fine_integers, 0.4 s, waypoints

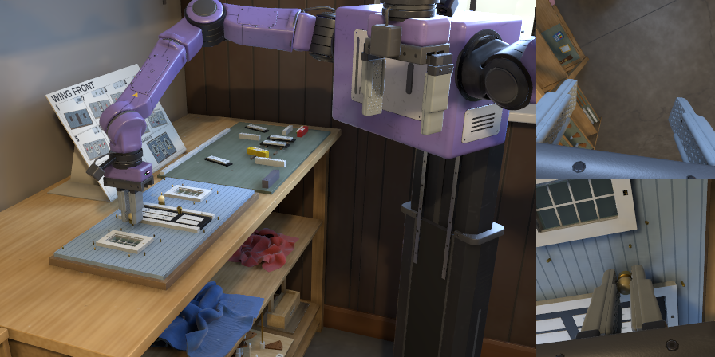R 555 -316 51, 0 0 -100, 58 -82 0, 15. L 401 300 395, 0 0 -100, 0 100 0, 94. Base. Camera 947 816 600, -51 -77 -37, -83 55 -1
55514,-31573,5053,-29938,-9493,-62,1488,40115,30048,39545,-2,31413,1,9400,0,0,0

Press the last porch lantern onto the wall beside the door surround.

55575,-31401,4828,-29940,-9489,-60,31,40142,30063,39530,-5,31418,2,9400,1,0,0
